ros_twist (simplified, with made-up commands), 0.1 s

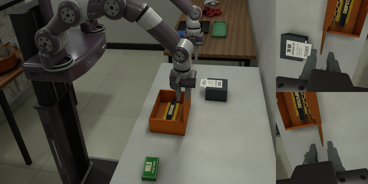R 564 -159 1050, 0 18 -98, 100 -2 0, 26. L 569 198 1045, 0 -17 -99, -100 2 -1, 26. Base. Camera 661 -1075 1666, -25 81 -53, 97 25 -8

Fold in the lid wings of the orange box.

right_twist: {linear: {x: 0.001, y: 0.003, z: -0.030}, angular: {x: 0.00, y: 0.00, z: 0.00}}
right_gripper: {position: 0.026}
left_twist: {linear: {x: 0.003, y: -0.010, z: -0.024}, angular: {x: 0.00, y: 0.00, z: 0.00}}
left_gripper: {position: 0.026}
cmd_vel: {linear: {x: 0.000, y: 0.000}, angular: {z: 0.00}}
